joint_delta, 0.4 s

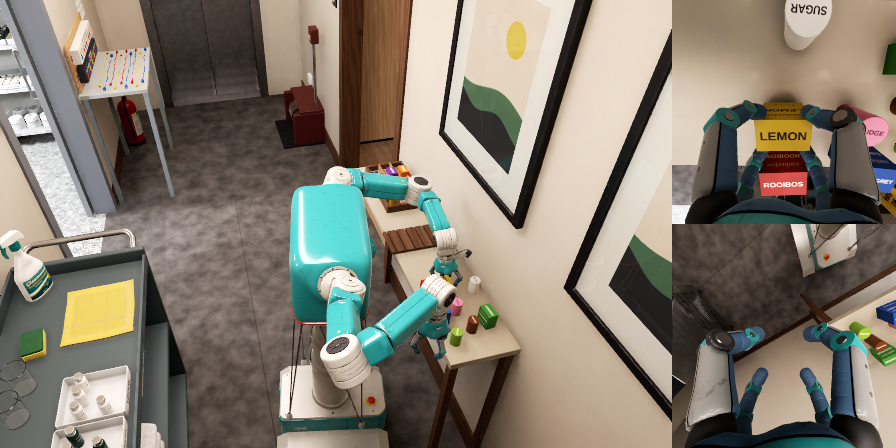R joints 80 116 -55 132 121 -95 15, 264 -410 1129, 0 -1 -100, 91 41 0, 59, tips 0 -36 123, 36 0 123, 0 36 123, -36 0 123. L joints 78 22 -70 96 -110 93 55, 428 15 924, 15 2 -99, 85 -52 12, 54, tips 0 33 123, 34 0 123, 0 -35 123, -35 0 123. Torso joints 456. Base. Camera -21 -1240 2276, 3 76 -65, 100 -4 -1

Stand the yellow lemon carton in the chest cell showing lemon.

R500500500500500500500501t500501500i500500500m500500500r500500500 L507505507505509508501483t500490496i488500496m500514496r515500495 B500500500
